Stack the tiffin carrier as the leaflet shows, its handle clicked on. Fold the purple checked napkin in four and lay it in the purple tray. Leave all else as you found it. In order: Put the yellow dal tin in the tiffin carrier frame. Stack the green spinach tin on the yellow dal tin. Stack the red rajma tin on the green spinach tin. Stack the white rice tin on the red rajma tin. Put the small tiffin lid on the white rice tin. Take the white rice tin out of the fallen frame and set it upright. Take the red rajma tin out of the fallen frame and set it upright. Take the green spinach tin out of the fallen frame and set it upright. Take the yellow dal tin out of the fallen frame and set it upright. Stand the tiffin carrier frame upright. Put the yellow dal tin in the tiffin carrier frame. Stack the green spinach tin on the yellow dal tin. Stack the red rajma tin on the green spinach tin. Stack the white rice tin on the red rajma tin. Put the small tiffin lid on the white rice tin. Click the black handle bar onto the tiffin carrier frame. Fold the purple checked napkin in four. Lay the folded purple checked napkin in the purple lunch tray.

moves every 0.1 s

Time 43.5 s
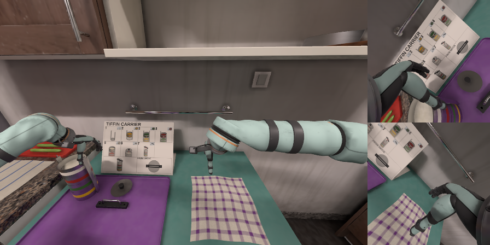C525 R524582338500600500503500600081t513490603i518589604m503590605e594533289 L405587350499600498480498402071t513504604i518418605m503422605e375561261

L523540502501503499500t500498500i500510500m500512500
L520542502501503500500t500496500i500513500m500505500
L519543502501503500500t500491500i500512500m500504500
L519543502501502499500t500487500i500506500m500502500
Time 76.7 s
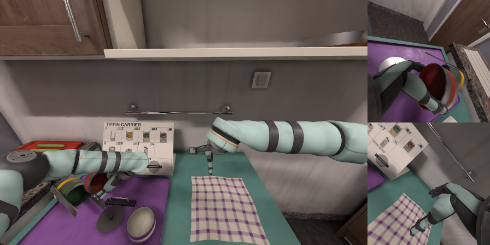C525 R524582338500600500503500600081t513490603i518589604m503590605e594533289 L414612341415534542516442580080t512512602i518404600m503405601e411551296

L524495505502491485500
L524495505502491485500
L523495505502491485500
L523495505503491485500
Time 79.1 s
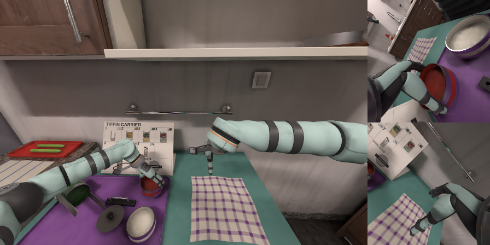C525 R524582338500600500503500600081t513490603i518589604m503590605e594533289 L462626349501599513404497529080t514513602i518405601m504406602e404571291

L503500498
L501499498500500499500
hold
hold
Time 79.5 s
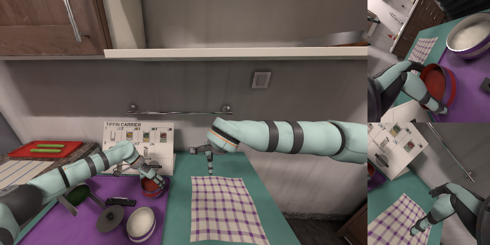C525 R524582338500600500503500600081t513490603i518589604m503590605e594533289 L462626349503599513404499529080t514513602i518405601m504406602e403572290

L500502499502500499500
L500507499503500498500t497481503i499526505
L500508498502500497500
L501507498502500497500
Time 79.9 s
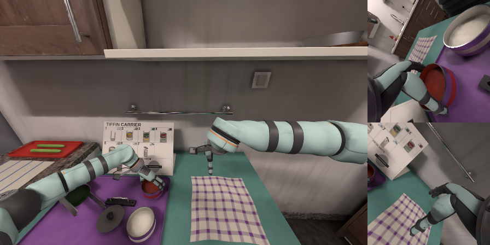C525 R524582338500600500503500600081t513490603i518589604m503590605e594533289 L462630349506599516404502529080t513513602i518406601m504406602e402575289

L501505498i498523505m501509501
L500503498
L501500499
hold
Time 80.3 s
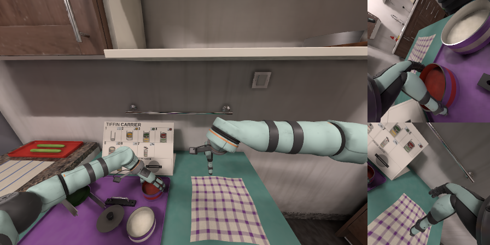C525 R524582338500600500503500600081t513490603i518589604m503590605e594533289 L463632349507598516404502529080t513513602i518406601m504406602e402577289

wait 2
L500499499t499490502i499512504m501504501
Lt500499500i500500501m500500501
Lt500501499i500499499m500499499
Lt500502499m500499499
Lt500503499i500500499m500499498
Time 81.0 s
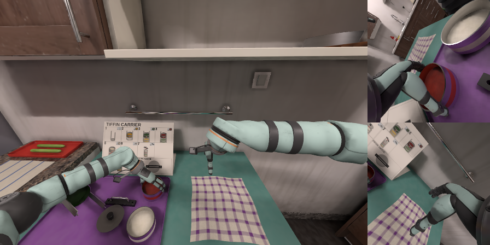C525 R524582338500600500503500600081t513490603i518589604m503590605e594533289 L462632349507598516404502529080t513516600i519403599m504404601e402577289

Lt500503499i500499499m500497498
Lt504510494i500492495m500493495
Lt500509494i499492494m500494496
Lt498506496i499495497
Lt498501498i499500500
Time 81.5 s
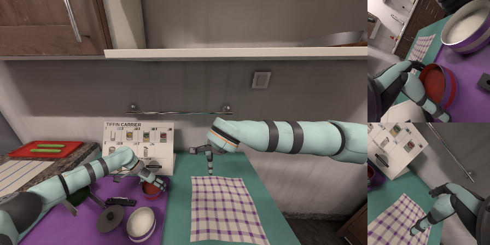C525 R524582338500600500503500600081t513490603i518589604m503590605e594533289 L462632349507598517404502529080t514525595i518395594m504397597e402577289

Lm500499500
hold
hold
hold
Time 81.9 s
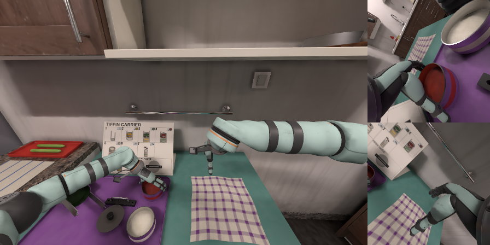C525 R524582338500600500503500600081t513490603i518589604m503590605e594533289 L462632349507598517404502529080t513525594i518397595m504396596e402577289

L500494498
L500487498
L500476499
L499463499
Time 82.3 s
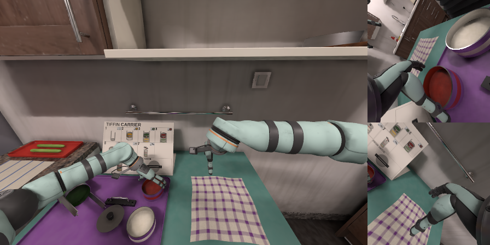C525 R524582338500600500503500600081t513490603i518589604m503590605e594533289 L462624349507598517404502529080t513525594i518397595m504396596e401574289

L495465498500502503500
L489480497499506509500
L484492497498508514500
L481496497498509515500
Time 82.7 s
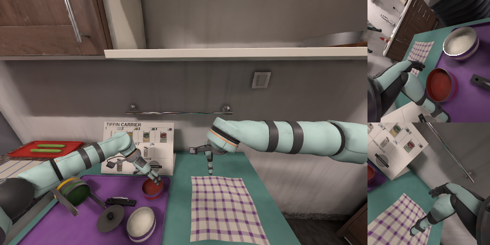C525 R524582338500600500503500600081t513490603i518589604m503590605e594533289 L456617348494599515408488538080t513525594i517397595m504396597e401566290

L480497497498509515500
L479497497498509516500e510486507
L479497496498509516500
L480497496498509516500
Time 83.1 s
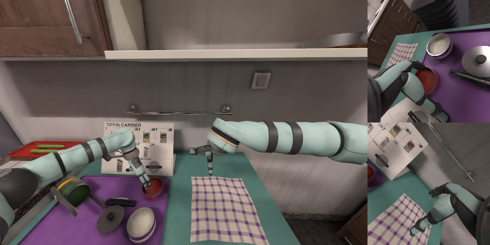C525 R524583338500600500503500600081t513490603i518589604m503590605e594533289 L446617347473595514419469550080t513525594i517397595m504396597e404561293

L480498496498509516500
L479497497498509516500
L479497497498509516500
L480497496498509515500
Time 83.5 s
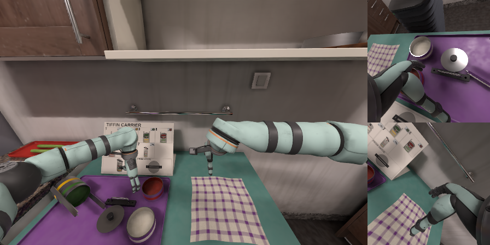C525 R524583338500600500503500600081t513490603i518589604m503590605e594533289 L436616346453587517437454562080t513525594i517397595m504396597e406557294

L480498495498509515500
L479498496499509516500
L479498496499509516500
L479498496498509515500
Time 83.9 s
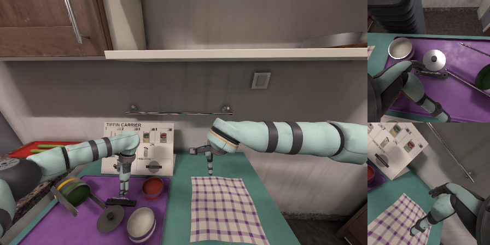C525 R524583338500600500503500600081t513490603i518589604m503590605e594533289 L425615345436574523459443571080t513525594i517397595m504396597e407556294

L479498496498509515500
L479499496498509516500
L479499495498509516500
L479498495498509515500
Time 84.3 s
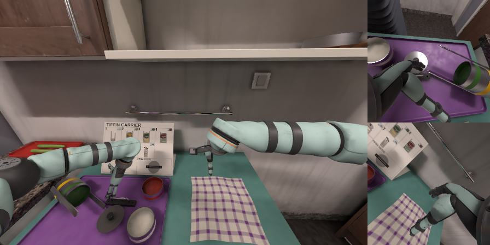C525 R524583338500600500503500600081t513490603i518589604m503590605e594533289 L415615344424558530484438577080t513525594i517397595m504396597e406555294

L479498495498509515500
L479499495499509516500
L478499496499509516500
L478498496498509515500
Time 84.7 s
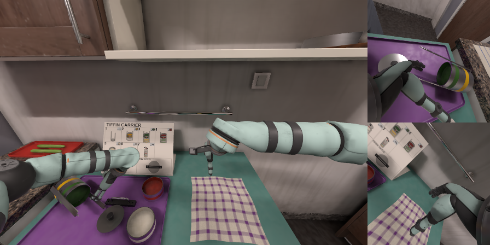C525 R524583338500600500503500600081t513490603i518589604m503590605e594533289 L405614343418540540510440579080t513525594i517397595m504396597e404555293

L481499495498508514500
L485500495499508514500
L486505493499507512500
L485512488499504508500
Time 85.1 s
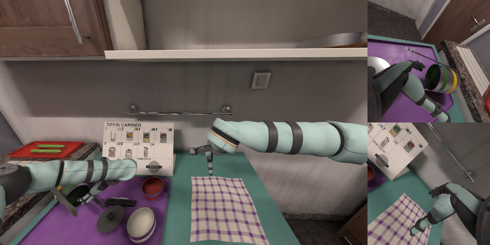C525 R524583338500600500503500600081t513490603i518589604m503590605e594533289 L398616340416525549530445578080t513525594i517397595m504396597e402557292

L485517483499503506500
L487520481499503506500
L490519483500503505500
L493514487500502504500
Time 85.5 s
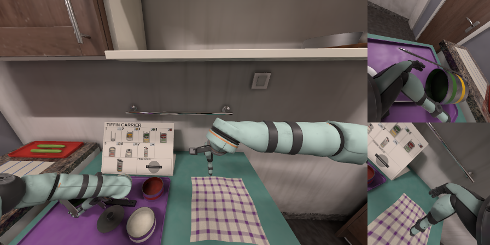C525 R524583338500600500503500600081t513490603i518589604m503590605e594533289 L392625333417519553538449577080t513525594i517397595m504396597e399562289

L496508491500501503500
hold
hold
hold
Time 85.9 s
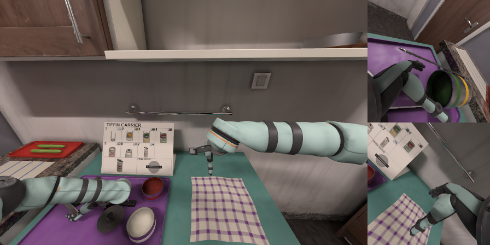C525 R524583338500600500503500600081t513490603i518589604m503590605e594533289 L392627332417517553539450577080t513525594i517397595m504396597e399564289

L496500501
L491502502500501500500
L487504504
L486504505i500503502m500503502
